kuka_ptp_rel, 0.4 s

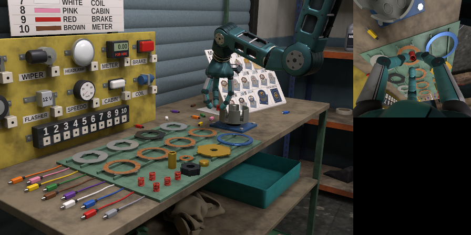R joints 7 7 103 -20 -80 -140, 455 -70 113, -2 10 -99, -67 74 8, 26, tips 0 -15 152, 15 9 156, -27 16 153. Torso joints 845. Base. Camera -205 1055 414, 57 -78 -26, -80 -60 1

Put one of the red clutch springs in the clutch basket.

PTP_REL {A1 10.34, A2 6.17, A3 -8.67, A4 0.23, A5 2.51, A6 0.33}
GRIP(22.8)
